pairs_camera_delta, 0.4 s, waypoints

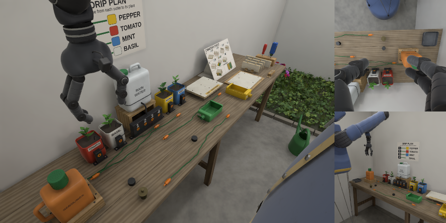R -177 -13 496, 2 79 61, -74 42 -53, 83, tips 0 -60 177, 15 46 176, -15 46 176. Base. Camera 1566, -2 -79 -61

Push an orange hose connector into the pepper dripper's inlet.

position x=+34 y=-8 z=+93 rotation rx=+0.5 ry=-0.8 rz=-0.4 grip=-30 thumb thumb_x=+0 thumb_y=+18 thumb_z=-10 index index_x=+0 index_y=-12 index_z=-16 middle middle_x=+0 middle_y=-12 middle_z=-16 | base forward=+0 left=+0 turn_left=+0.0
